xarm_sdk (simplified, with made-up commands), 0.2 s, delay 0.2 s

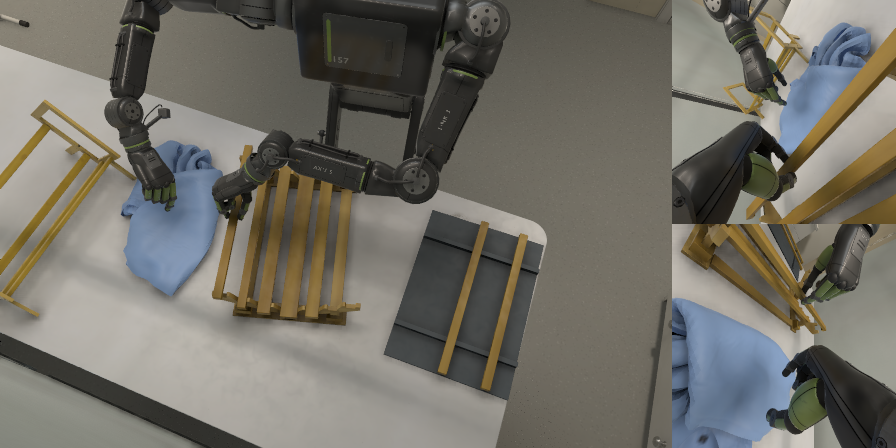R 355 -453 851, 39 -19 -90, 44 90 0, 34, tips 15 13 125, 15 80 125, 6 43 75, -10 40 67, -21 39 60. L 373 -249 886, 43 1 -91, -11 99 -3, 7, tips 15 -31 124, 15 -60 126, 6 -45 63, -10 -43 56, -22 -41 51. Base. Camera 889 120 2009, -43 -10 -90, -21 98 -1
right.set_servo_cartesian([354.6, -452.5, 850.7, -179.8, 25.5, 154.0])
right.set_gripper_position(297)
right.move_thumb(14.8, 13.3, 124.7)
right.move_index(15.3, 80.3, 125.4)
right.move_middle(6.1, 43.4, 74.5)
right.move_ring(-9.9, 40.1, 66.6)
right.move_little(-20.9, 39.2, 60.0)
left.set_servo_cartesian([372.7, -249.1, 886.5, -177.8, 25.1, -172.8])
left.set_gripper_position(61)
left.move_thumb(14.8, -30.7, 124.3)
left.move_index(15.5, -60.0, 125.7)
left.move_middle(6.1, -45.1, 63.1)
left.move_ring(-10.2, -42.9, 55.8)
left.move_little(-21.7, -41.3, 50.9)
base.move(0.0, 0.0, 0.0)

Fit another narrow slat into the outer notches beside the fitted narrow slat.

right.set_servo_cartesian([354.6, -452.5, 850.8, -179.8, 25.5, 154.0])
right.set_gripper_position(292)
right.move_thumb(14.9, 13.4, 124.7)
right.move_index(15.4, 80.5, 125.5)
right.move_middle(6.1, 43.4, 74.8)
right.move_ring(-10.0, 40.2, 65.8)
right.move_little(-21.0, 39.5, 59.3)
left.set_servo_cartesian([370.2, -247.9, 880.4, -178.0, 25.6, -172.2])
left.set_gripper_position(0)
left.move_thumb(16.8, -48.5, 118.6)
left.move_index(18.9, -41.8, 118.7)
left.move_middle(6.1, -45.2, 63.1)
left.move_ring(-10.3, -43.2, 55.6)
left.move_little(-21.3, -41.3, 50.9)
